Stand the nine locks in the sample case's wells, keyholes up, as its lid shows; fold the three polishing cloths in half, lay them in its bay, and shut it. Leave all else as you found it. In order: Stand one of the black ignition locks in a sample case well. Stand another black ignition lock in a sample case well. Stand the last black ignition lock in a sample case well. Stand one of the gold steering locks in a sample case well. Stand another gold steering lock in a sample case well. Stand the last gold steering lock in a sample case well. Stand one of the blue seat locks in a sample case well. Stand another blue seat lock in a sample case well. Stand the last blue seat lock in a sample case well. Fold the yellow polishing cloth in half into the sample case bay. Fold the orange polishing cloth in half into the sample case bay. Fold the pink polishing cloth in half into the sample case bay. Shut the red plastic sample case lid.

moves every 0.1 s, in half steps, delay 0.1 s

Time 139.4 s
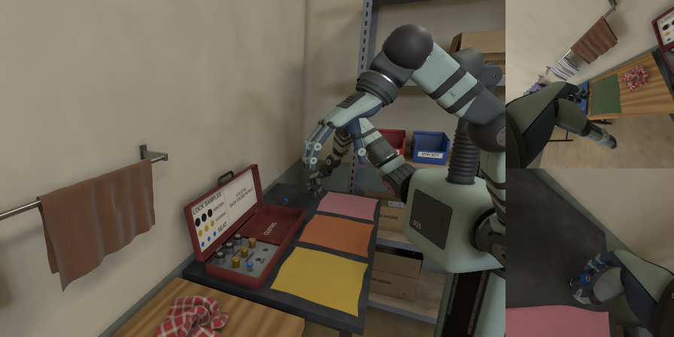C518 R577645601501600500442500582036t513515604i520564606m505564605r492534556e593544536 L535537372500600500599500515080t513510603i518411604m503411605r489410602e612527384

Rt500505500i500494500m500495500
Rt500504500i500494500m500495500
Rt500504500i500494500m500495500
Rt500504500i500494500m500495500
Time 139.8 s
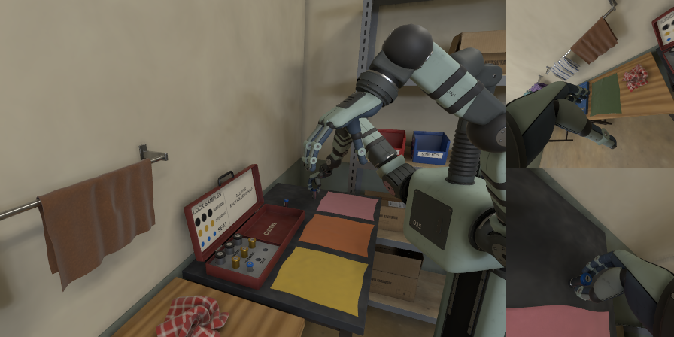C518 R577645601501600500442500582023t513521604i520556606m505557605r492534556e593544536 L535537372500600500599500515080t513510603i518411604m503411605r489410602e612527384

Rt500504500i500494500m500495500
Rt500504500i500494500m500495500
Rt500499500i500498499m500495500
Rm500495500
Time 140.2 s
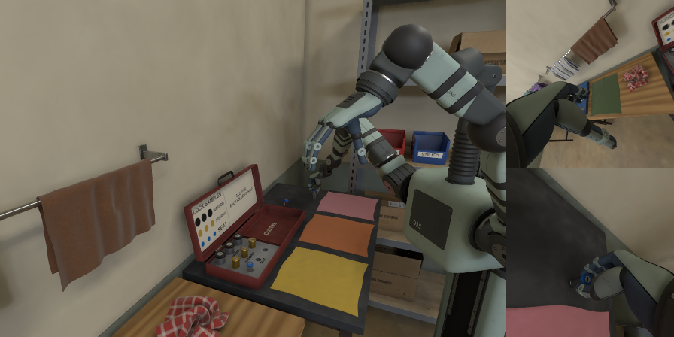C518 R577645601501600500442500582014t513524605i520551606m505551605r492534556e593544536 L535537372500600500599500515080t513510603i518411604m503411605r489410602e612527384

Rt500505499i499496499m500499499
Rt501511498i499494499m500499499r500500498
Rt501513497i499494499m500499498
Rt501510497i499494498m500497498r500500497
